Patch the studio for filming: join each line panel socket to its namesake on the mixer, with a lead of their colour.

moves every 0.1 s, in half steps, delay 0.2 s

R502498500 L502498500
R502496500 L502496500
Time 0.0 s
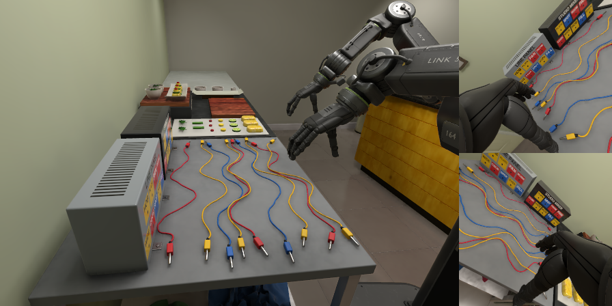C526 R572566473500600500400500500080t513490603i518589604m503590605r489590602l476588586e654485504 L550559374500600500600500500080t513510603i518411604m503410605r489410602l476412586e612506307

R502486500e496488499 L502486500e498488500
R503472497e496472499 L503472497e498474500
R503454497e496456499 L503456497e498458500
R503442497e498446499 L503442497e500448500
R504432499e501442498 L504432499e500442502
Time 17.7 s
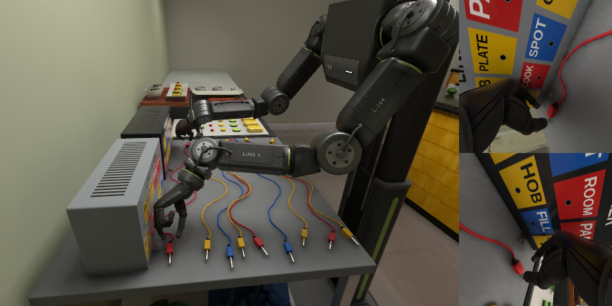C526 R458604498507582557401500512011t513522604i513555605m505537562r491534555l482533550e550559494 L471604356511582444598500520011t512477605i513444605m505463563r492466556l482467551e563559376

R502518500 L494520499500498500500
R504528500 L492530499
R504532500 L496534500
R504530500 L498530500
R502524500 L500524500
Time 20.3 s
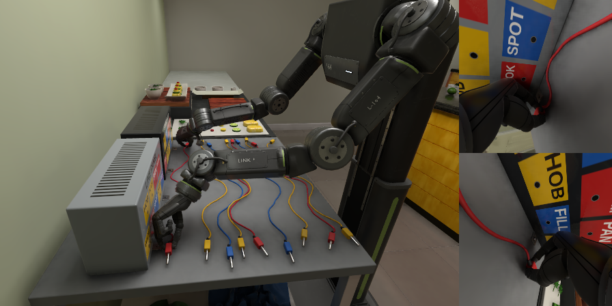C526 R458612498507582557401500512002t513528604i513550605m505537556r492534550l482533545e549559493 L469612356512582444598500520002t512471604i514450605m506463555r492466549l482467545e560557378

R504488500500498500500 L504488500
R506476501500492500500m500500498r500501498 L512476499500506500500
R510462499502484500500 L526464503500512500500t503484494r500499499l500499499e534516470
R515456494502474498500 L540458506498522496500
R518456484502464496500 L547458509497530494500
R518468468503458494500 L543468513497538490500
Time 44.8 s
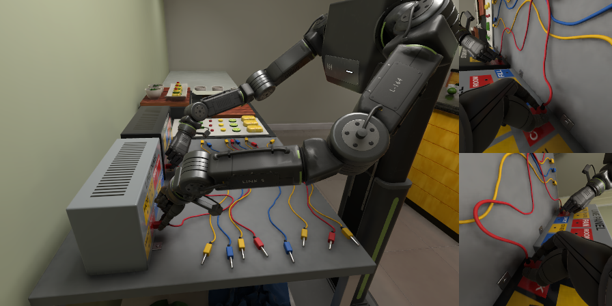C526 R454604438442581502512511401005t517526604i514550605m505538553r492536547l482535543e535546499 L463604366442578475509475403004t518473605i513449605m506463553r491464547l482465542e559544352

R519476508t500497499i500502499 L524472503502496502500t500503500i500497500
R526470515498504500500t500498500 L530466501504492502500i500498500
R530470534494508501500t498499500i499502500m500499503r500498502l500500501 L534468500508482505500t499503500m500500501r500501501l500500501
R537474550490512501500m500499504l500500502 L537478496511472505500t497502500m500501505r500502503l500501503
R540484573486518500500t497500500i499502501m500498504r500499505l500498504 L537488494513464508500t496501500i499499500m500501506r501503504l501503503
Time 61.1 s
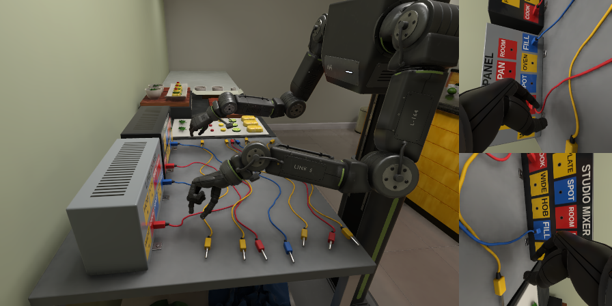C526 R469599501470580552412498453011t513522605i513556605m505536562r492533555l482533550e572568513 L485600370469581450589507455010t513477604i513444606m506464563r491466556l482468550e592568369

R524518523498546496500e489498493 L535518440499466492500
R520516518499536494500e489498493 L530516451499474492500
R517512514498526496500 L520510466499482494500
R509506507500516498500 L512504479
R506502505500508498500
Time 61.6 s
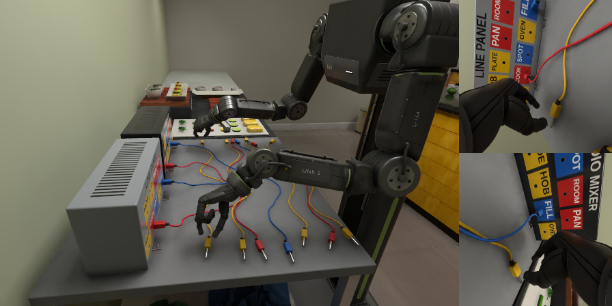C526 R474603505489582557401499483011t513522605i513556605m505536562r492533555l482533550e573569509 L492604357486582445597502478010t513477604i513444606m506464563r491466556l482468550e595570372

hold
hold
R502500500
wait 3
R502500502
hold
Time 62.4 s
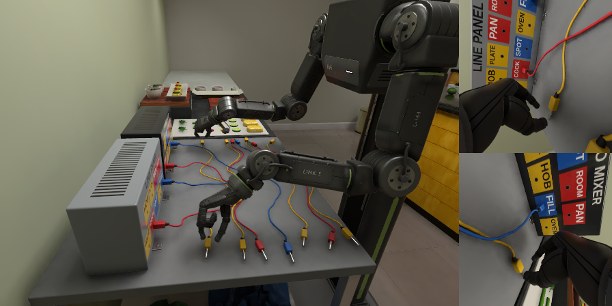C526 R475603506493582557401500488011t513522605i513556605m505536562r492533555l482533550e572569507 L493604356488582444598501480010t513477604i513444606m506464563r491466556l482468550e595570372

hold
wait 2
R500504500 L497500510500488500500
R498512502e493496509 L492502519500478500500e475502523
R498522502e491496509 L489506527498470498500e465500524
R498528504e493496507 L487512527498470498500e462496514
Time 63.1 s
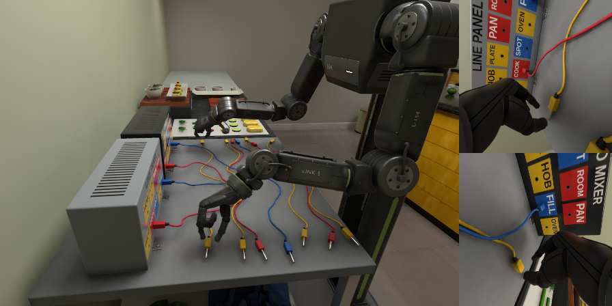C526 R475604506493582557401500488011t513523605i513556605m505536562r492533555l482533550e572569507 L493604356490582444599501483010t513477604i513444606m506464563r491466556l482468550e595570373

R500528500e493498505 L492520519498478500500e470494501
R500524500e493496507 L497528510e481494486
R502520500e493498505 L502530502e492494485
R502514500e496498504 L502528500
L502520500
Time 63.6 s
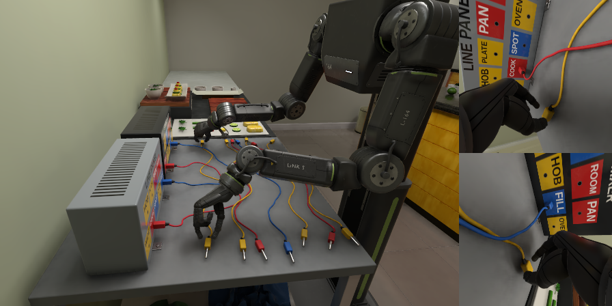C526 R474610506493582557401500488011t513522605i513556605m505536562r492533555l482533550e571568509 L491608360500582442600500499010t513477604i513444606m506464563r491466556l482468550e589569376

hold
hold
Rt500503500i500498500 Lt500497500i500504500
R502500500t500505500i500495500 Lt500495500i500506500
Li500506500
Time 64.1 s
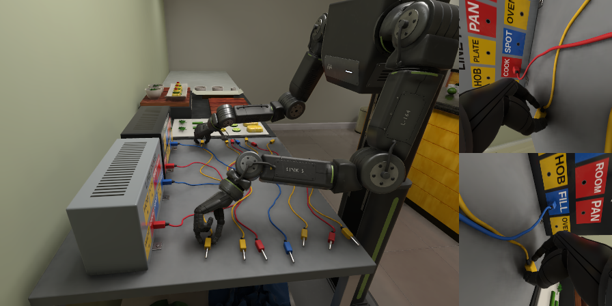C526 R474611506493582557401500488011t513523605i513556605m505536562r492533555l482533550e571568510 L491611360499582442600500499010t513477604i513444606m506464563r491466556l482468550e589569375

Rt499505500i500495500 Lt500496500i501507500
Rt500505500i501495500 L502500500t500499500i501504500
Rt500501500i500497500 Lt500494498i501508497m500500499r500500499
Rt501506498i501493498 Lt501487496i502513495m500500497r500500497l500500498
Rt502512495i502488495m500500498r500500498l500500498 Lt502483494i503516493l501500498
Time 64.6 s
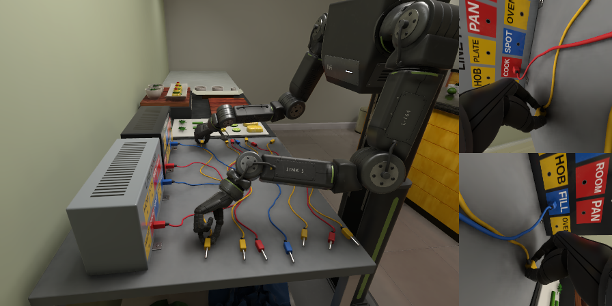C526 R474611506493582557401500488003t512528605i513552606m505536562r492533555l482533550e571568510 L491611360499582442600500499004t513474605i513450606m506464563r491466556l482468550e589569375

Rt502517493i503484493m500500497l501500498 Lm500500497
Rt502516494r500500497 Lt502483494i502516494m500500497r500500498l501500498
Rt502516494m500500497l501500498 Lr500500498
Rm500500497r500500498 Lm500500497r500500498l500500498
Rr500500498l500500498
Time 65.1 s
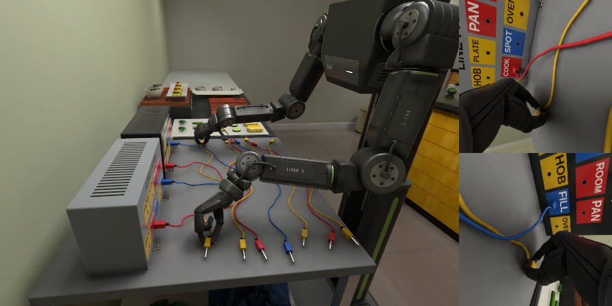C526 R474611506493582557401500488002t513529604i513550605m505537559r492533553l483533548e571568510 L491611360499582442600500499002t513472604i513451606m506464558r492467552l483468547e589569375

Li503516493m500500497r500500498l500500498
Rm500500497r500500498l500500498
R502494500 L502496500
R502488500r500500498l500501498 L502490500m500499498r500499498l500499499
R502476500500496500500m500501498r500501498 L502478500500504500500
R502462500502488498500 L502464500500512498500
R502456498504478496500 L501454506500522498500
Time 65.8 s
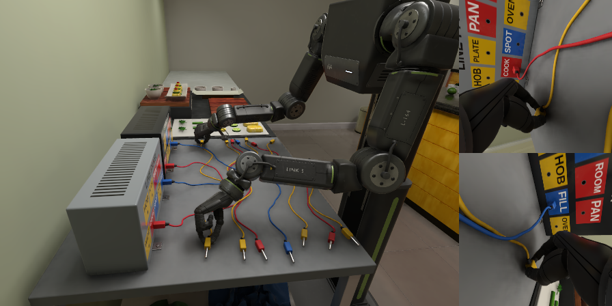C526 R474611506493582557401500488002t513529604i513550605m505537555r492533550l482533545e571568510 L491611360499582442600500499002t513472604i513451605m506463554r492467549l482467545e589569375

R500454498505466492500 L498454514498530496500i503516494r500499499l500499499
R496462498507460489500 L495460524496536496500
R492472499508456487500i503484494r500501499l500501499 L488470535497540494500
R490482497508456485500 L485478543497544492500
R488486499508456485500 L483482546497544492500
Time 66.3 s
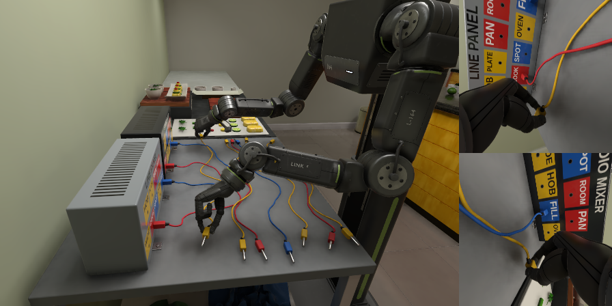C526 R473603506487581558404504472002t513529604i513550605m505538553r492534548l482534544e571567516 L491603362492581442599498484003t513472604i514451606m506462553r492465548l482466543e590568369

R488486497508456485500 L483484546497544492500
R488486497508456485500t502515495r499501500 L485484549499544492500t503483494r499499499l500499499
R490486497508456485500 L485484547499542492500
R490486499508456485500 L485486549499542492500
R488486499506456487500 L483488546499544492500
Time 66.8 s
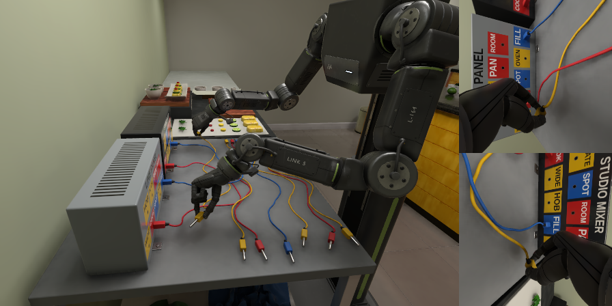C526 R470600505477579557419517444002t513529604i515550605m505538553r492535547l482535543e566562525 L486600371479581444589492455003t513472604i514451606m506462553r492465547l482465543e587565363

R488488499505454489500 L483490548499544494500
R488492499505454492500 L481492548500544498500
R488494499502452496500 L483494548502544500500
R488496499502452500500 L483498548502544502500
R488498499500452502500 L483498548504544502500
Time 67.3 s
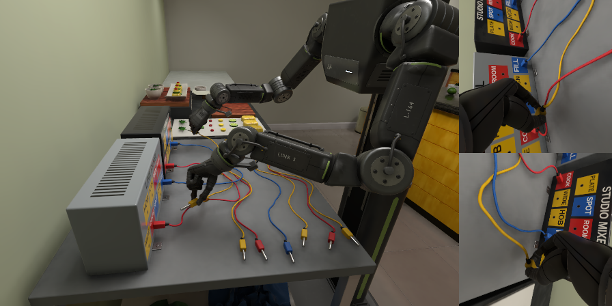C526 R467598505466579552443527422002t513529604i515550605m505538553r491535547l482535543e561556532 L482597382467581452570487430002t513472604i514451606m506462553r491464547l481465542e580561359

R488498499500452502500t503516495r500501499 L483498548504544502500
R488498499500452502500 L483498548504544502500
R486502498502452500500 L481502546504544502500
R484506498502452500500 L477508540502544500500t504484494
R480516500502454498500 L475516529502542500500
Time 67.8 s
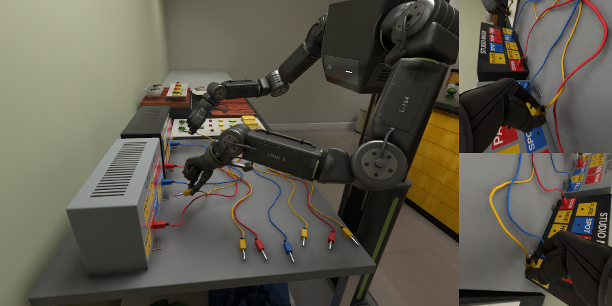C526 R464597504450578538472528408002t514529604i515550605m505538553r491536547l482535543e558550538 L477597392453581466545488411002t513472604i514451606m506462553r491464547l481465542e575558356

R474526499502456498500 L472526517500538500500
R472530497504462498500 L473530507500530500500
R476526497504472498500t504515494 L478526502500522500500
R486518496502482498500 L486516498500514500500
hold
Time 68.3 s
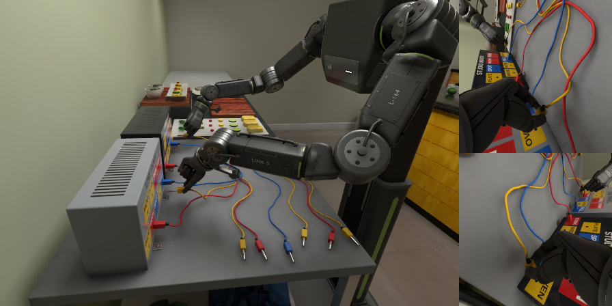C526 R459601503441578522503529404002t514529604i515550605m505538553r491536547l482535543e551546536 L471601399445581481518489402002t514472604i514451606m506462553r491464547l481465542e566553357

hold
hold
R502498500
Rt500515494 L502500498
hold
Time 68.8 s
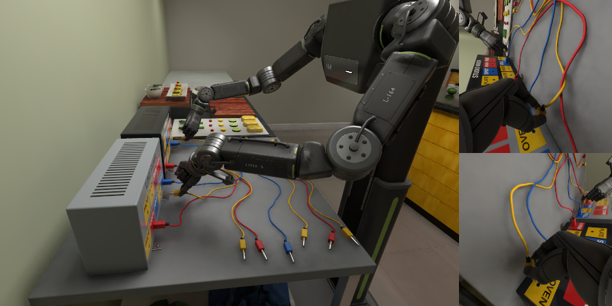C526 R457604503440578518511530405002t517529604i515550605m505538553r491536547l482535543e548546533 L469603399444581484512489401002t514472604i514451606m506462553r491464547l481465542e563552358

R498498500502494500500 L500500498500500502500
R494496499500486500500 L496500500500500504500
R490496499500482500500 L494500499
R488496499500482502500 L492500499
R488498499 L490500499500500502500
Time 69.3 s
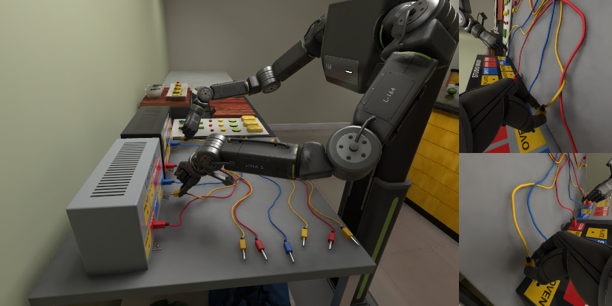C526 R456604503440578517514531406002t516529604i515550605m505538553r491536547l482535543e547546533 L469604399443581484512489401002t514472604i514451606m506462553r491464547l481465542e563552358

R488496499 L490498497
R490498499500498500500 L492498497
R490496497 L492498497
R492498497 L492498499
R492498497 L492498499
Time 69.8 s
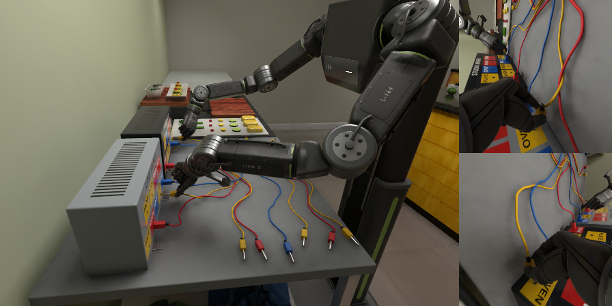C526 R453604503438578512521530407002t516529604i515550605m505538553r491536547l482535543e544544530 L467604398442580484512489401002t514472604i514451606m506462553r491464547l481465542e562552360

hold
hold
Rt499515495i501483493
hold
hold
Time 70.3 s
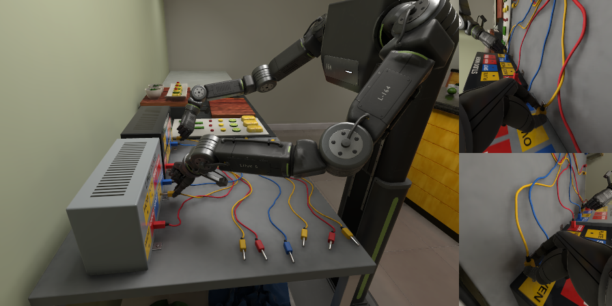C526 R451604503438578511521530407002t516529604i515550605m505538553r491536547l482535543e542544528 L465604398442580484512489401002t514472604i514450606m506462553r491464547l481465542e561551361

R498498500t500522491i503477489 L498498498t503477491i503524489l500500501
R492496499t500524489i504475488 L492498497t504475489i504526487
R488496499i504474487 L486498496t504474489
R484496496t500524489 L482498496t504474488l501500500
R482498496 L479498494
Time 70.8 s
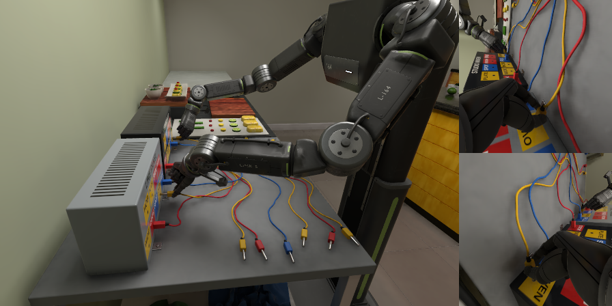C526 R451604503438578511521530407001t516530604i514550605m505538553r491536547l482535543e542544528 L464604398442580484512489401002t514472604i514451606m506462553r491464547l481465543e560551361

R478498498 L475498493
R476498497 L474498495
R472498495 L473498493
R470498495 L469500492t500475489
R468500494t498523490 L467500492
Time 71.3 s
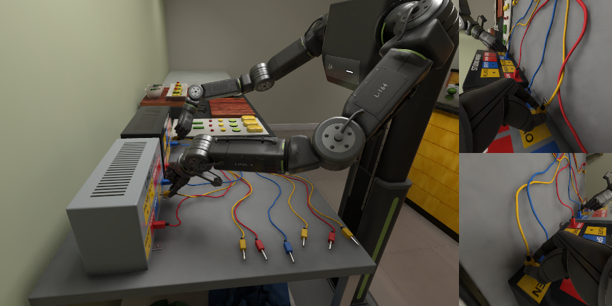C526 R448603502439578511522530407001t517530604i514550605m505538553r491536547l482535543e538542524 L462604398443580484512489401002t517471604i513451606m506462553r491464547l482465543e557549364

L471502493
R480500496
Rt498524489
hold
hold
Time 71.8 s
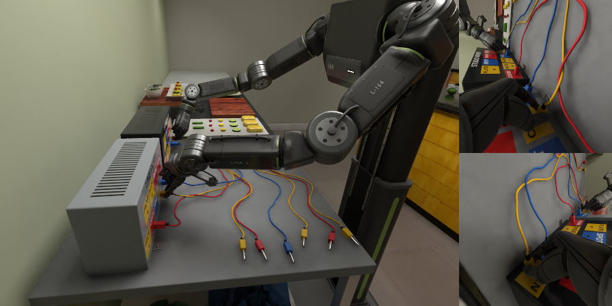C526 R446603502439578511522530407001t518530604i515550605m505538553r491536547l482535543e534540520 L459603398443580484511489401002t518471604i514451605m506462553r491464547l482465543e553548366

R494500497t498513495i501486495 L494502497t499486496i502514495
R504500498t499500500i499500500 L504502498t499500500i500501500
R506500499t500499500i500501500 L506500499t500501500i500499500
R506498499t500499500i500502500 L506498497t500501500i500498500
R510490499t499499500i500502500 L508492497t501501499i500498499
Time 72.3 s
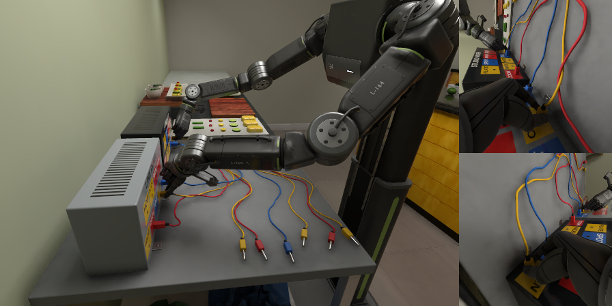C526 R446603502439578511521530407003t519529604i514551606m505538553r491536547l482535543e535540521 L459603398442580484512489401004t517473605i514451606m506462553r491464547l482465543e554548366

R516480500t499498500i500503500 L516484498t500502500i500498500
R528470501498504502500t499497500i500503500 L526472499502496502500t498504500i499495500m500500502r500501503l500502502
R538466504496510502500 L535466494504492502500t496503500m500501506l500501502
R546470505492522503500t498497500m500499504r500500501l500499501 L542470485506482503500i499497500m500500505r500501506l501502505
R550480506488532503500t496498500i499501500m500500505r500498505l500498504 L547480477508472503500t497501500m500500502r500500504l500501503
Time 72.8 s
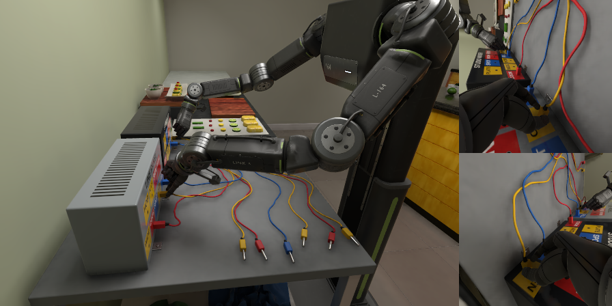C526 R448601502438578512520530407008t518525604i514555605m505538553r491536547l482535543e539542526 L461601397442580484513489401009t517476605i513445606m506463554r491465548l482466544e557549362

R554490504483538504500t496498500m500500505r500499504l500499503 L552490470510464503500m500501503r500500502
R556496502483542506500t497499500m500500505r500498506l501498503 L552494466510458503500m499501503r500500502l500500501
R556498502483544506500t498499500i499500500m500499503l501499504 L553498462509456505500t499500500m499500504l501500501
R556500502485546506500m500499503r500499504 L553500462509454505500m500500502
R556502504485546506500m500500502r500500502 L555502462508454505500r500500502l501500501
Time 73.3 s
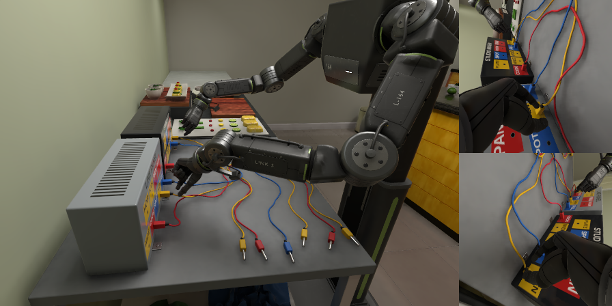C526 R458598504440578520496522402011t514523604i513556605m505537560r492534552l482533546e552546537 L471598392445580476535495406011t513478605i513443606m505464560r491466553l481467548e569554355

R556504504487546507500 L555502462506454505500m500500501l500500501
R556506504487546507500 L553504460506454505500l500500502
R556506504487548507500l500500501 L553504460505454507500
R554506504489548509500 L553506460506454505500
R554504504489548509500 L553506460504452504500r500501500
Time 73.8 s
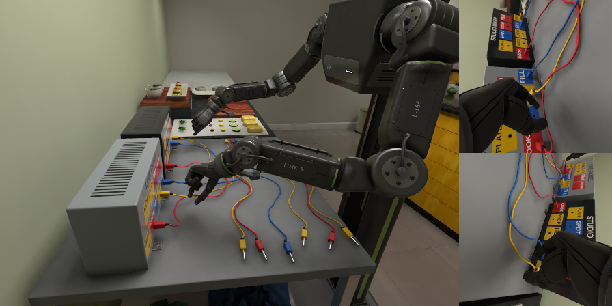C526 R470598505445578531464511408011t513522604i513556605m505537562r492534555l482532549e567551542 L482598383453580463563502422011t513478605i513443606m505464562r491466555l482467550e584561355

R554506504491548507500 L553504460504452504500
R556506504491548505500 L553506460504452504500
R556508506494550503500 L553506460504454502500
R556508506494550501500 L553510460502454500500
R556510506496550500500 L553510460500454496500
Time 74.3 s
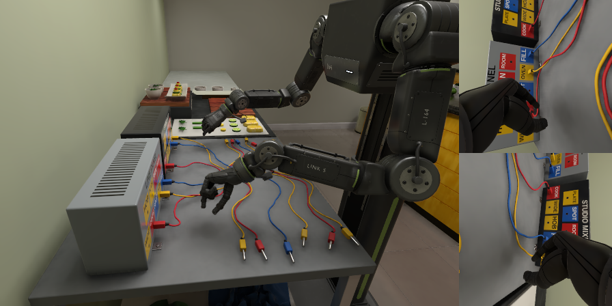C526 R481600506454578542434502425011t513522604i513556605m505537562r492534555l482532550e583561535 L493599375464580452585507448011t513478605i513443606m505464562r491467555l482467550e598567363

R556510504496550498500 L553512460501452494500
R556510504496550498500 L553514460501452492500e525510547
R556510504496550500500e547520425 L551514461501452492500e519506528
R556510506496548500500e538512444 L548512463501456492500e511502509
R552510504496544500500e530506463 L546512467499458494500e508500497
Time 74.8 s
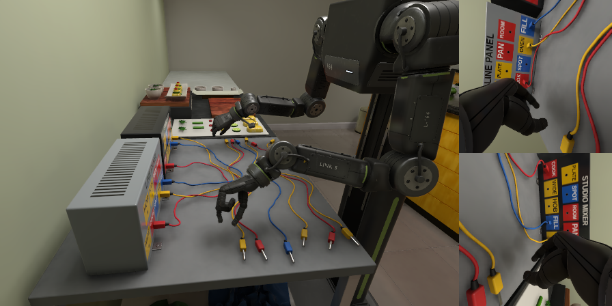C526 R493602508471580552412500452011t513522604i513556605m505537562r492534555l482532550e595569519 L504602366484582445598505479011t513478605i513443606m505464562r491467555l482467550e607571374

R540508502498536500500e518504480 L535508472499468494500
R528506501498526500500e509502489 L526506481498476496500
R516502502e502500496
Re500500498
R504500500500502500500 L504500498500498500500
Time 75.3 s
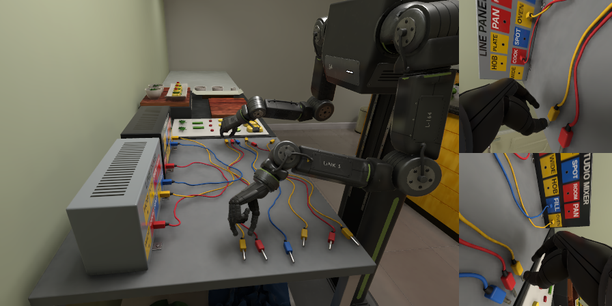C526 R502604509486582556403499478011t513522604i513556605m505537562r492534555l482532550e602570512 L512604359501582443600501503011t513478605i513443606m505464562r491467555l482467550e609571375

hold
hold
L502498500
R499498508 L500500500
R495500526500500498500 L500502502
R490506535500498498500 L498508502
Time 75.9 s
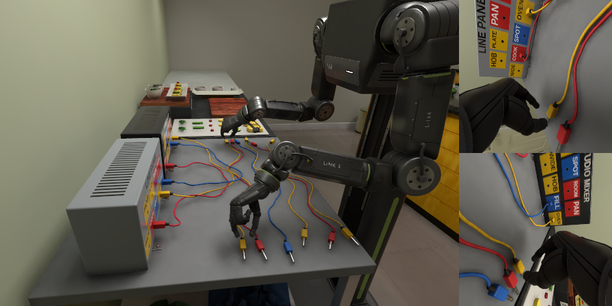C526 R502604509487582556402499479011t513522604i513556605m505537562r492534555l482532550e602571511 L513604359502582443600501505011t513478605i513443606m505464562r491467555l482467550e609571376

R490514539 L498512502500498498500
R493524529 L498516502
R496530516 L498518500
R502530504500500500500 L500518500
R502526496 L502516500
